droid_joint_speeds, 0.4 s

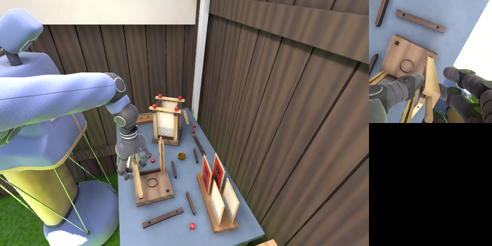R joints 143 49 -132 131 -70 25 -54, 572 -294 1028, 0 0 -100, -78 -63 0, 21, tips 0 -21 176, 15 29 178, -15 15 178. Torso joints 591. Base. Camera 735 -776 1626, 4 80 -60, 100 -1 5

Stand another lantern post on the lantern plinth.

[-0.01, 0.00, 0.00, 0.00, 0.00, -0.01, -0.03, 0.96, 0.000, 0.000, 0.000, 0.000, 0.000, 0.000, 0.000, 0.000, 0.000, 0.000, 0.000, 0.000, 0.000]
